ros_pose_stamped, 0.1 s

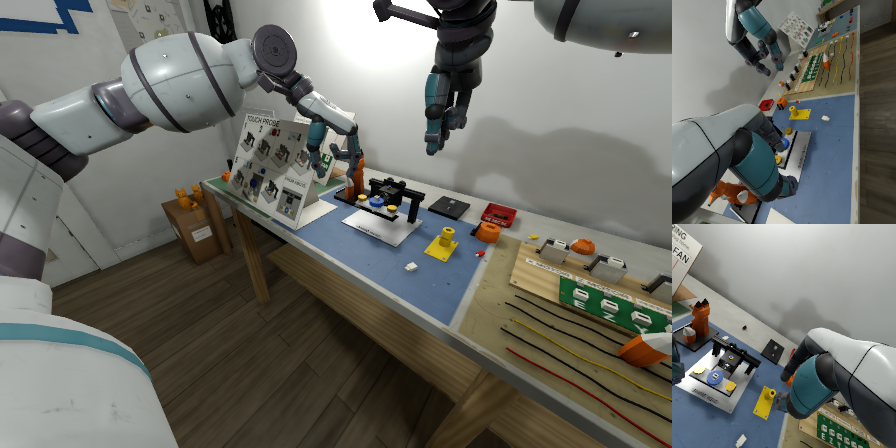R 715 201 275, -1 0 -100, 100 -2 -1, 10, tips 21 36 153, 23 79 154, 9 54 93. L 645 400 191, 2 0 -100, -65 76 -2, 29, tips 22 -24 153, 22 -92 155, 9 -55 93. Camera 247 58 380, 63 54 -55, 65 -76 0
right_pose: {position: {x: 0.7151, y: 0.2014, z: 0.2748}, orientation: {x: -0.713, y: -0.701, z: 0.002, w: 0.002}}
right_gripper: {position: 0.0100}
right_thumb: {thumb_x: 0.0212, thumb_y: 0.0363, thumb_z: 0.1530}
right_index: {index_x: 0.0234, index_y: 0.0791, index_z: 0.1545}
right_middle: {middle_x: 0.0090, middle_y: 0.0544, middle_z: 0.0929}
left_pose: {position: {x: 0.6445, y: 0.4004, z: 0.1909}, orientation: {x: -0.345, y: 0.938, z: -0.005, w: 0.010}}
left_gripper: {position: 0.0293}
left_thumb: {thumb_x: 0.0220, thumb_y: -0.0238, thumb_z: 0.1532}
left_index: {index_x: 0.0216, index_y: -0.0924, index_z: 0.1548}
left_middle: {middle_x: 0.0090, middle_y: -0.0547, middle_z: 0.0929}

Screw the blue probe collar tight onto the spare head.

right_pose: {position: {x: 0.7156, y: 0.2012, z: 0.2747}, orientation: {x: -0.713, y: -0.701, z: 0.003, w: 0.002}}
right_gripper: {position: 0.0099}
right_thumb: {thumb_x: 0.0212, thumb_y: 0.0366, thumb_z: 0.1530}
right_index: {index_x: 0.0233, index_y: 0.0790, index_z: 0.1545}
right_middle: {middle_x: 0.0090, middle_y: 0.0544, middle_z: 0.0931}
left_pose: {position: {x: 0.6384, y: 0.4042, z: 0.1929}, orientation: {x: -0.344, y: 0.939, z: -0.002, w: 0.005}}
left_gripper: {position: 0.0295}
left_thumb: {thumb_x: 0.0220, thumb_y: -0.0237, thumb_z: 0.1532}
left_index: {index_x: 0.0216, index_y: -0.0928, index_z: 0.1548}
left_middle: {middle_x: 0.0090, middle_y: -0.0547, middle_z: 0.0931}
